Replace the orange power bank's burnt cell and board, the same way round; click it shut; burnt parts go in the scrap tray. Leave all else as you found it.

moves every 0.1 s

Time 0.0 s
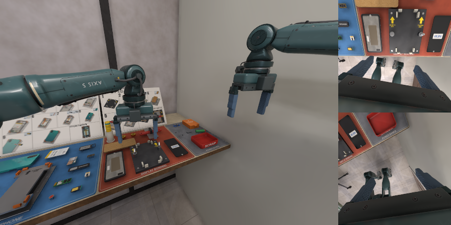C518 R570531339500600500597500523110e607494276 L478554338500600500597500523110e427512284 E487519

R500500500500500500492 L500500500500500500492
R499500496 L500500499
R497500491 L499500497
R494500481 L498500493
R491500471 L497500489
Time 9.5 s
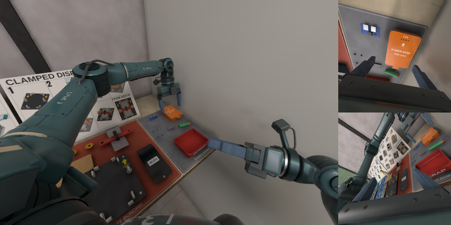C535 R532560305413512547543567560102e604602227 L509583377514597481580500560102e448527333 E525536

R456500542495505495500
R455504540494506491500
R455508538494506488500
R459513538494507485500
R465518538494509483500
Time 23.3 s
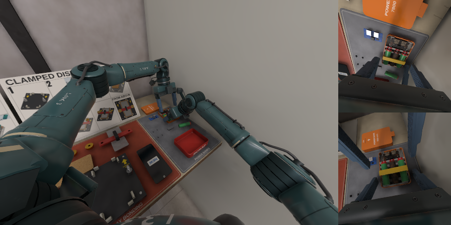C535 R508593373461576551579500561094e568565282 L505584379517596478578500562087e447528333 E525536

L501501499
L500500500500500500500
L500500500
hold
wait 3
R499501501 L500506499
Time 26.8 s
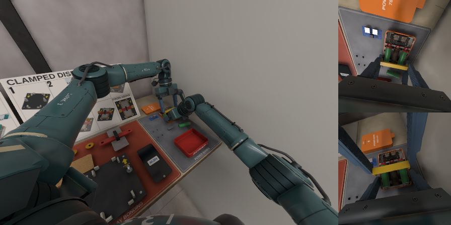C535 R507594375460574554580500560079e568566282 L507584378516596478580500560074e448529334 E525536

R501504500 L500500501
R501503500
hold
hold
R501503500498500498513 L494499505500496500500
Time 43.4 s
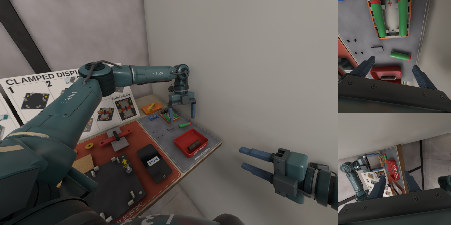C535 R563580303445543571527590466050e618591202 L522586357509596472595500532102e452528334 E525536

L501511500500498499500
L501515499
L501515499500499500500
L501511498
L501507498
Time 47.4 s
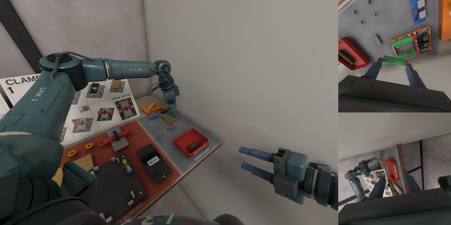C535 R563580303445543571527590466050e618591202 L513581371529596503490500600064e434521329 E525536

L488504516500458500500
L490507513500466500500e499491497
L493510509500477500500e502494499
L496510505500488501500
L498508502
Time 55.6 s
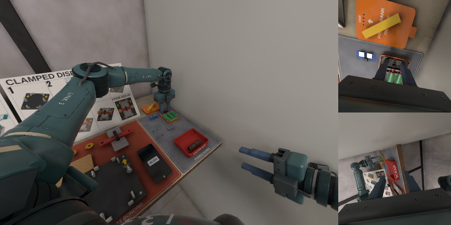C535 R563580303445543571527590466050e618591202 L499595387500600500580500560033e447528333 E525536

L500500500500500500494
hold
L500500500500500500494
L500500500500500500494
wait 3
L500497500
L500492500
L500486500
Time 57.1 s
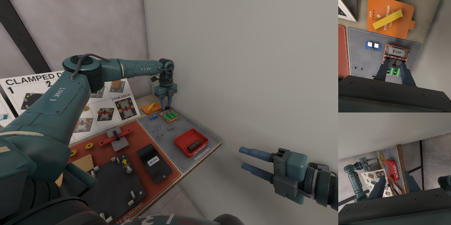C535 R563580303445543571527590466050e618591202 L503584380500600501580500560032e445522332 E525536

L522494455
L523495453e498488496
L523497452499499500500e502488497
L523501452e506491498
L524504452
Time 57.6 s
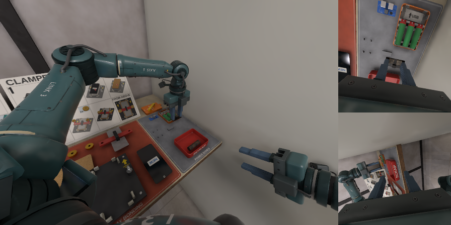C535 R563580303445543571527590466050e618591202 L515582354500600500579500561032e445516330 E525536

L523505453
L520506459
L516508467499499500500
L510508480
L504506491
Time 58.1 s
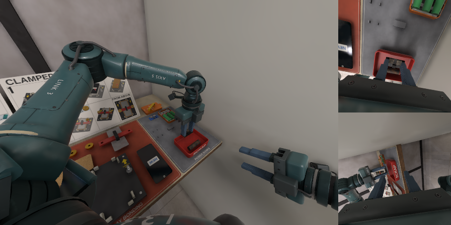C535 R563579303445543571527590466050e618591202 L525585335500600500579501562032e451515330 E525536

L501504497
hold
hold
hold
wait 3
L500506500501500500500
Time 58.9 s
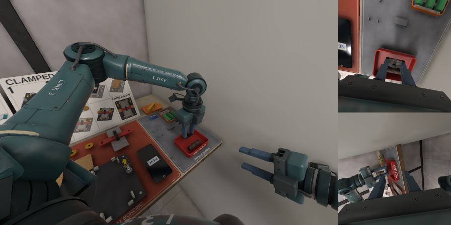C535 R563579303445543571527590466050e618591202 L525586334500600499579501561032e452515331 E525536

L501512500
L501516500
L501517500
L500514500501500499500e502502501
L500509500501500499510
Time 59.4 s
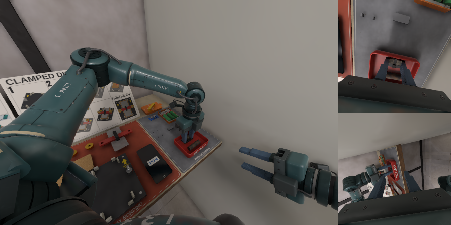C535 R563580303445543571527590466050e618591202 L526595334500600501579500562032e453518331 E525536

L500503500500501500508
hold
L500501500500500500500
L500500500
hold
hold
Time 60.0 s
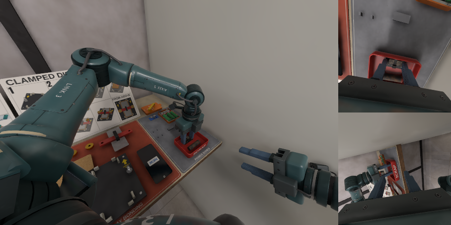C535 R563580303445543571527590466050e618591202 L526596334500600501579499561040e453519332 E525536

L500496500
L500491500
L500484500
L498479502500500500504
L492479508
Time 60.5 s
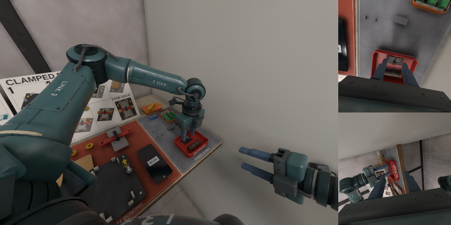C535 R563580303445543571527590466050e618591202 L525589334500600501579499561044e452516331 E525536

L484483515
L475488525500501500500
L467492533
L463495536499501500500
L462497536e474504495
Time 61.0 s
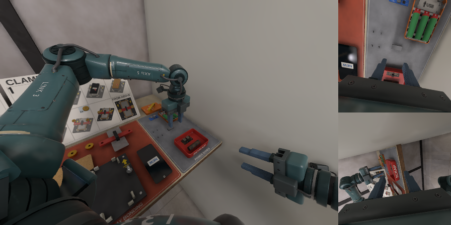C535 R563580303445543571527590466050e618591202 L510583349501600500580499560044e438517329 E525536

L462500536500502501500
L463502537
L463504537500501500500
L464506535500501500500
L469509529
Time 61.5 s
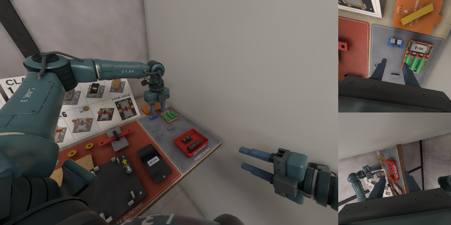C535 R563580303445543571527590466050e618591202 L490584369500600500582500558044e427521327 E525536

L477511522500501501500
L487510513
L496508505
L499505501
hold
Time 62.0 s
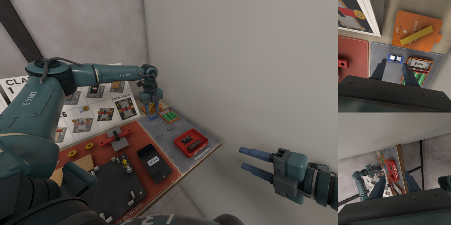C535 R563580303445543571527590466050e618591202 L483589375500600500582500557044e426524327 E525536

hold
hold
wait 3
L501505501500498499500
L502510501500496499500e502501501
L502513501500496500500e503501501
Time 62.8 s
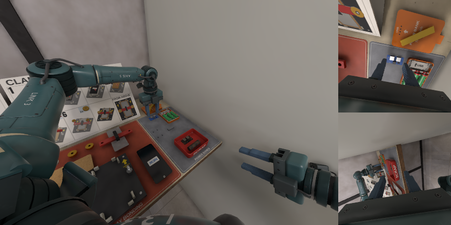C535 R563580303445543571527590466050e618591202 L483591375500600500580500560044e426525327 E525536

L502513500e502503501
L500511500500499500500
L500507500
L500504500
hold
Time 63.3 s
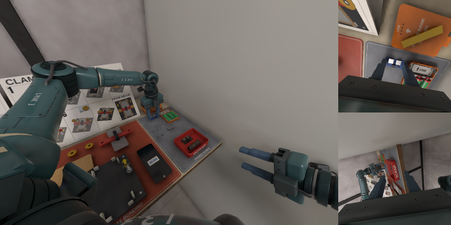C535 R563579303445543571527590466050e618591202 L484596375500600500579500561044e427526328 E525536

hold
L500500500500500500494
hold
hold
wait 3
L500500500500500500494
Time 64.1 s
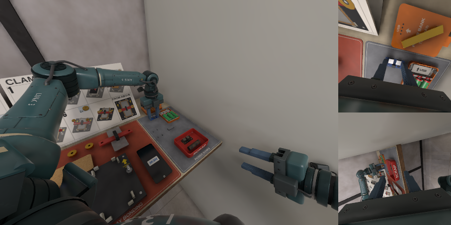C535 R563579303445543571527590466050e618591202 L484596375500600500579500561034e427526328 E525536

hold
L500500500500500500494
hold
L500500500500500500494
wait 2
L500496500
L500491500
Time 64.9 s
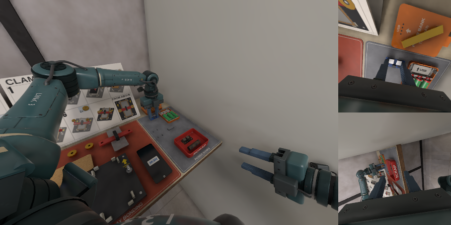C535 R563579303445543571527590466050e618591202 L484595375500600500579500561032e427526328 E525536

L502484502
L505480504
L515481511
L525486517500501500500
L530497521500502500500
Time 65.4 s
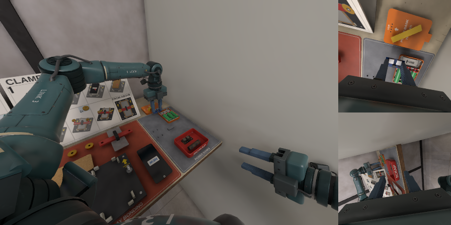C535 R563579303445543571527590466050e618591202 L490586380500600500579500561032e435523330 E525536

L529505521
L520508515
L510507508
L503504503
hold
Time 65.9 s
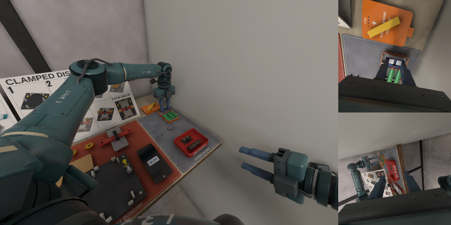C535 R563579303445543571527590466050e618591202 L499589387500600500580500560032e447526333 E525536

L500500500
hold
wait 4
L500503500502500500500
L500507500505501501500
L500508501505501501500
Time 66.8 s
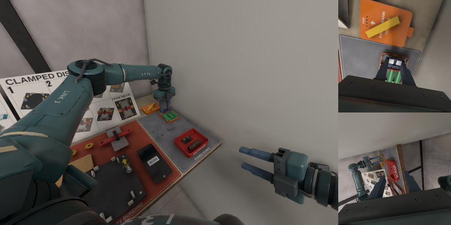C535 R563579303445543571527590466050e618591202 L499591387499600504580498559032e446526333 E525536

L500507501504500501500
L500507501503500500500
L500507500
L500504498e500497500
L499502496
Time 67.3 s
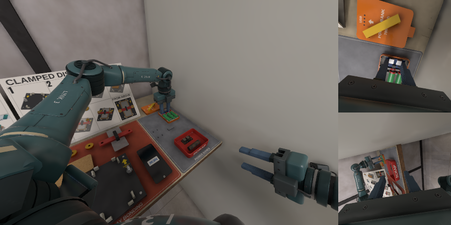C535 R563580303445543571527590466050e618591202 L499594387499600508580496559032e445526333 E525536

L500502497497500500500
L500502499495500500500
L500502501495500499500
L500502502496500499500
hold
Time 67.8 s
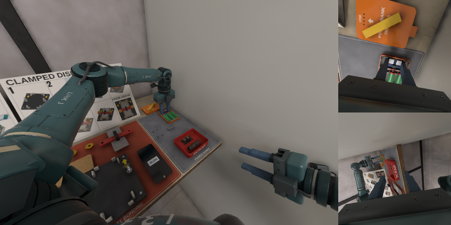C535 R563580303445543571527590466050e618591202 L499595387500600500580500560032e447528333 E525536

hold
L500502500500500500500
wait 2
L500501500
L500500500500500500510
L500500500500500500506
hold
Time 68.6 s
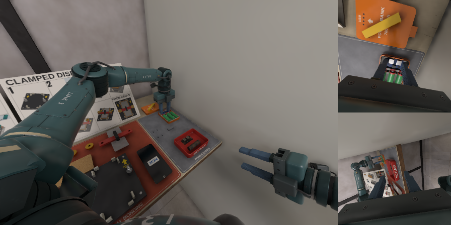C535 R563580303445543571527590466050e618591202 L499595386500600500580500560038e447528333 E525536

hold
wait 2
L500496500
L499491500
L498484501
L495480502500498500540
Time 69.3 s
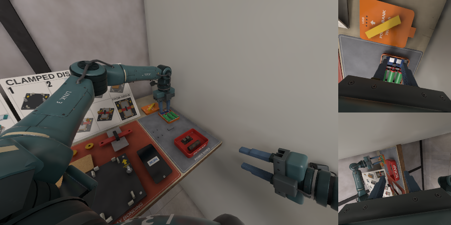C535 R563580303445543571527590466050e618591202 L499591387500600500580500560038e447526333 E525536

L485480507500487500540
L474484513500475500540
L465491518500468500537
L462498519500466500500
L469502515500472500500
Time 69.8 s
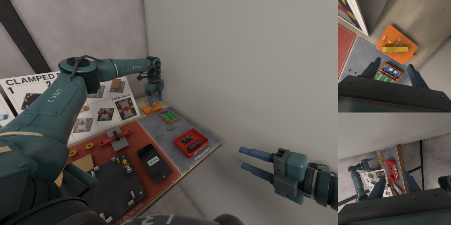C535 R563580303445543571527590466050e618591202 L484584394500600500545500589077e441524332 E525536

L480503510500482500500
L490502505500492501500
hold
L501500500501500500500
hold
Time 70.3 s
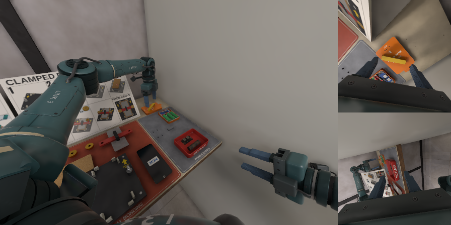C535 R563580303445543571527590466050e618591202 L479585396500600500530500595087e440525332 E525536

L500499500
hold
hold
hold
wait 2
L500505499499499500500
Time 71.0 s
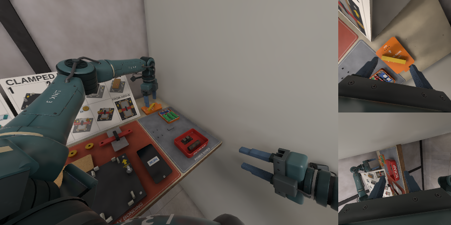C535 R563580303445543571527590466050e618591202 L479585396500600501530499595087e440525332 E525536

L500511498
L500514499
L499514499
L499511499
L500507500
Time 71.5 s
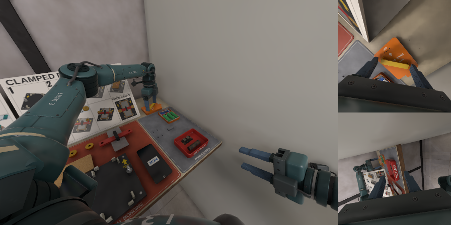C535 R563580303445543571527590466050e618591202 L478591396500600500529500596087e439528332 E525536

hold
L500501500
L500500500500499500475
hold
L500501500
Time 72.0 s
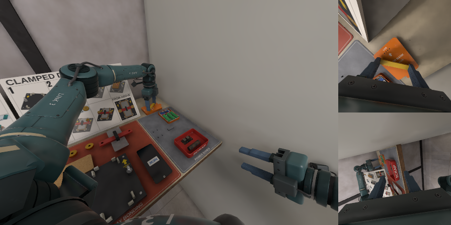C535 R563580303445543571527590466050e618591202 L478592396500600500528500596074e440528332 E525536

hold
hold
hold
L500497500
L501492500
L505485497500501500500
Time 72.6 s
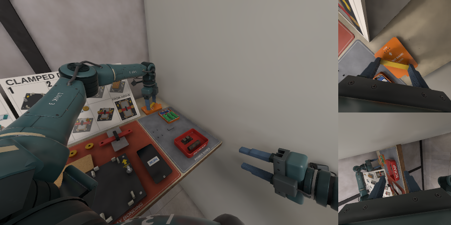C535 R563580303445543571527590466050e618591202 L479590396500600500528500596074e440528332 E525536

L511481492500504500500
L522483484500514500500e502485497
L532488477500524500500
L540494472500528500500
L542500470499528500500
